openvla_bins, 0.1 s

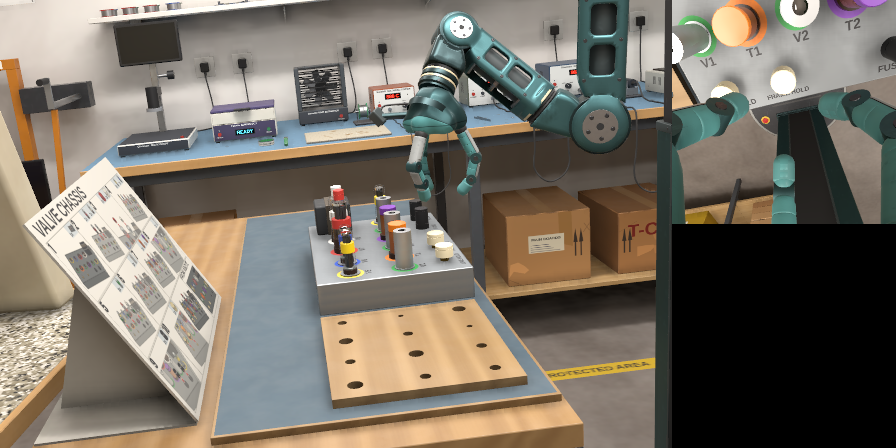R 166 -60 1255, 9 96 27, 65 -26 72, 59, tips 0 -38 152, 33 19 152, -33 19 152. Base. Camera 452, -10 -96 -26

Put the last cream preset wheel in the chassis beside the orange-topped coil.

134 126 128 128 130 128 103 128 128 128 128 128 128 128 128 128 128 128 128
